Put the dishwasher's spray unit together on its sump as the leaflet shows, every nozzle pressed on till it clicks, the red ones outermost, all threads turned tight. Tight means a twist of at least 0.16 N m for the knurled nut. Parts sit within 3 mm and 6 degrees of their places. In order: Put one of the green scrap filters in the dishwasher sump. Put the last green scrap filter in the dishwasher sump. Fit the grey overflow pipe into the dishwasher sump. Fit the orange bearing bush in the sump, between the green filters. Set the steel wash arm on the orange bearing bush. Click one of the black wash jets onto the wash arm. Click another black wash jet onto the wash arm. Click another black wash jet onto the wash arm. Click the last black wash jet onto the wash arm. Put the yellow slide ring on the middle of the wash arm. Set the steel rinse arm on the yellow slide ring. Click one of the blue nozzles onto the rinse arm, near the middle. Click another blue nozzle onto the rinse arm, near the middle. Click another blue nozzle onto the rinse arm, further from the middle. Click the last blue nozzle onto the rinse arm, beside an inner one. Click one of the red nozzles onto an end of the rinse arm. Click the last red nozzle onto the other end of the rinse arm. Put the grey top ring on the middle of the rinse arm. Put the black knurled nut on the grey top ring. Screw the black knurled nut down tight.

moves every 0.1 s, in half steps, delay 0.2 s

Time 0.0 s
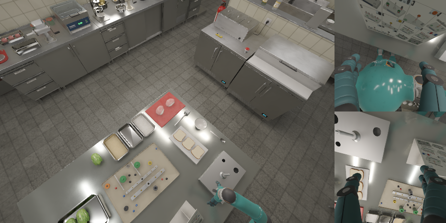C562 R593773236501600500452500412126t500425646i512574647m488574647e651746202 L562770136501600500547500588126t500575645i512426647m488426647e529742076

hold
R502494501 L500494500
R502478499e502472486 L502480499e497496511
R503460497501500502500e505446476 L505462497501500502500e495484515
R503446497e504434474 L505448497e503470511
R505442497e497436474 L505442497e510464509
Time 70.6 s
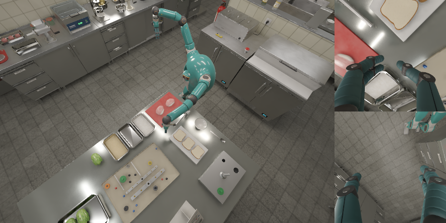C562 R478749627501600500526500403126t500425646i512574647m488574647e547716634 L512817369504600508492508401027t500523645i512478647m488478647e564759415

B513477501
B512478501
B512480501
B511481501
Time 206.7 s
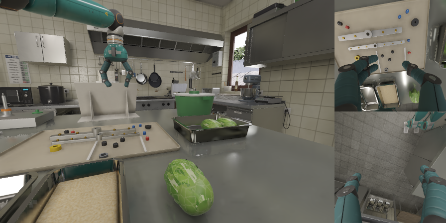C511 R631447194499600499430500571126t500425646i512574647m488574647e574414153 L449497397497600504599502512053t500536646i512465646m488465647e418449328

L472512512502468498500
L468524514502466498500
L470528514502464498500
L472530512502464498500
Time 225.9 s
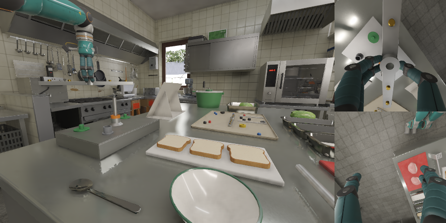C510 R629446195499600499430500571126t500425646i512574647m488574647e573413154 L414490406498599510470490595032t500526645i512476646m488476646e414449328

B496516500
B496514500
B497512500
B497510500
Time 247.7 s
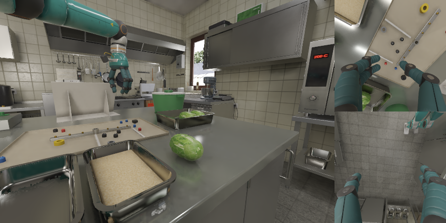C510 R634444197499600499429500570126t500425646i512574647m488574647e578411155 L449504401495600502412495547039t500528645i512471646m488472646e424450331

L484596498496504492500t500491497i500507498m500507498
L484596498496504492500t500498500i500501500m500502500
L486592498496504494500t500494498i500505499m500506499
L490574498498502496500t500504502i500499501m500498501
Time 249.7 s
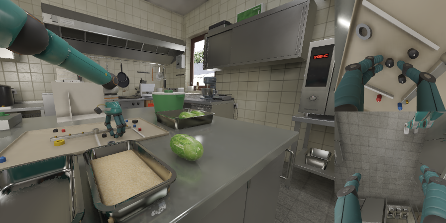C510 R634444197499600499429500570126t500425646i512574647m488574647e578411156 L442550400505600498415505552030t500524645i512477647m488477646e422467334

hold
L500500500t500497501i500504500m500504500
L500498500i500505500
L500498500t500496500i500505500m500505500
Lt500495500i500505500m500505500
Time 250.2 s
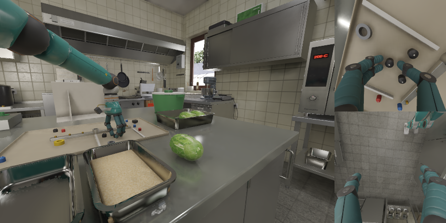C510 R634444197499600499429500570126t500425646i512574647m488574647e578411156 L442550400504600497415505552030t500524645i512477647m488477646e422468334

Lt500495500i500505500m500505500
Lt500495500i500505500m500505500
Lt500495500i500505500m500505500
Lt500495500i500505500m500505500
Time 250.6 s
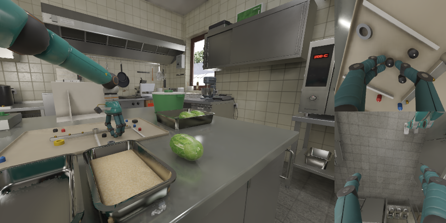C510 R627446194499600499430500572126t500425646i512574647m488574647e570412153 L439551401505600497416505554018t500518646i512483647m488483646e418469335

Lt500499500i500501500m500501500
L500500500t500496498i500503499m500503499
L500498500t500493497i500505498m500505498
L500490500t500493497
L500478500t500492497i500506498m500506498
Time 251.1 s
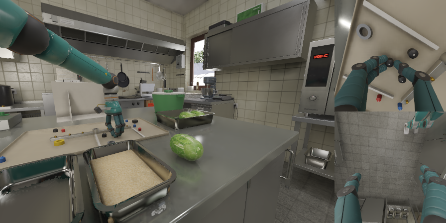C510 R634444197499600499429500570126t500425646i512574647m488574647e578411155 L442550400505600497415506552013t500516646i512486647m488486647e422467333

L500462500
L500446500e494470494
L500422500
L500400500
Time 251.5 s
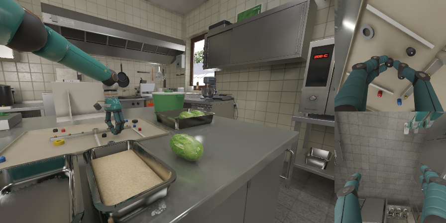C510 R627446194499600499430500572126t500425646i512574647m488574647e570412153 L439547401505600497416505554010t500514645i512488647m488486647e417467334

L498394500
L498394498
L498392500
L500400500
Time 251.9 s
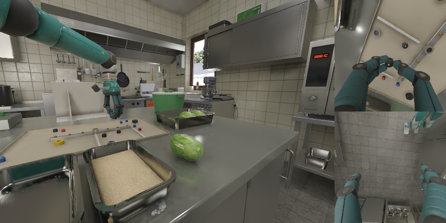C510 R627445194499600499430500572126t500425646i512574647m488574647e570412153 L439527401505600497416506554009t500514645i512489646m488486647e415459332

L500440498
L500480500
hold
hold
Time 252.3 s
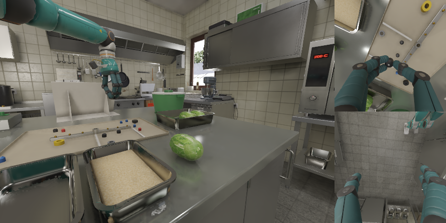C510 R634444197499600499429500570126t500425646i512574647m488574647e578411155 L442506400505600497415506552009t500514645i512489646m488486647e420452330

hold
hold
Lt500494498m500507497 B498500500
B494500499
B488500498
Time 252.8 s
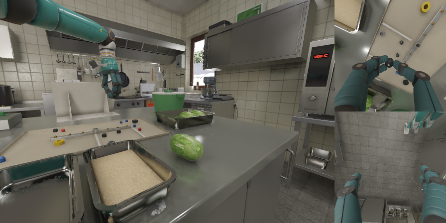C510 R627446194499600499430500572126t500425646i512574647m488574647e570412153 L439507401505600497416506554010t500514645i512488647m488486647e416453331

B481500497
B474500496
B468500496
B463500495
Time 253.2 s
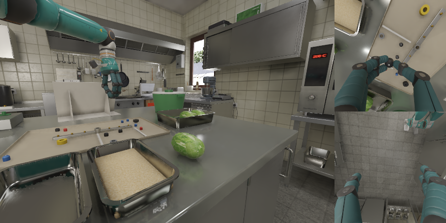C510 R629442196499600499429500571126t500425646i512574647m488574647e572409154 L438504400505600497415506552010t500514646i512488647m488486646e415450330

B457501494
B452501493
B447501492
B443500491
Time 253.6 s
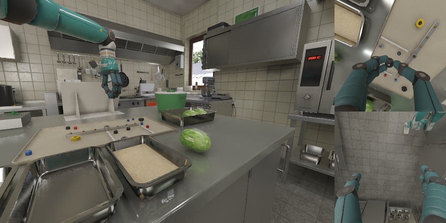C510 R626446194499600499429500571126t500425646i512574647m488574647e569412153 L434508399505600497415506552010t500514646i512488647m488486646e412453328

B439500491
B436501491
B433501490
B430501490
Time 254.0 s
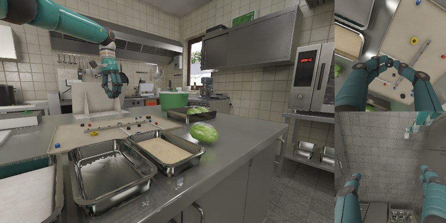C510 R624446191499600499430500572126t500425646i512574647m488574647e567413151 L436508398505600497416506553010t500514646i512488647m488486646e413454328

B428501490
B427501490
B427501489
B427501489
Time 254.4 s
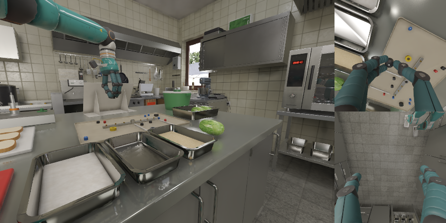C510 R625447193499600499430500571126t500425646i512574647m488574647e569414152 L435509398505600497415506553010t500514646i512488647m488486646e413455328

B427501489
B428501490
B431500490
B433500490
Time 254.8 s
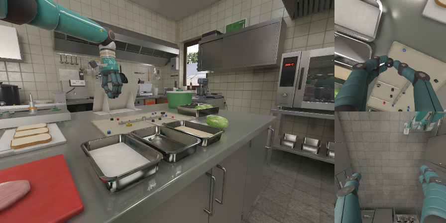C510 R627447191499600499430500571126t500425646i512574647m488574647e571414150 L438509397505600497415506553010t500514646i512488647m488486646e415455327

B435501490
B439501491
B443501492
B447500493
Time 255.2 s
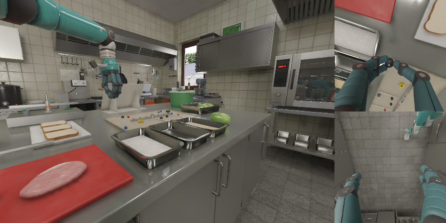C510 R627446192499600499429500571126t500425646i512574647m488574647e570413151 L436507397505600497415506552010t500514646i512488647m488486646e414453327

B452500493
B458500494
B463501494
B468501495
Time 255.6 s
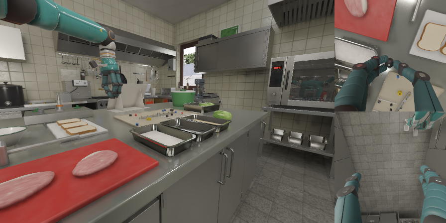C510 R628450192499600499429500570126t500425646i512574647m488574647e572417150 L436512395505600497415506552010t500514646i512488647m488486646e415458325

B475500496
B481500498
B488500498
B494500499
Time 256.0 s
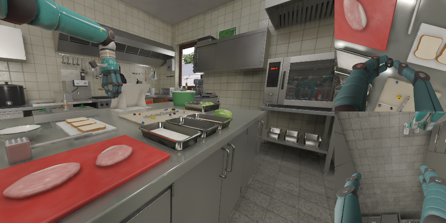C510 R628444197500600499429500570126t500425646i512574647m488574647e572411155 L435506400505600497415506552010t500514646i512488647m488486646e414452330

B495502500
B490506500
B480513500
B470519500
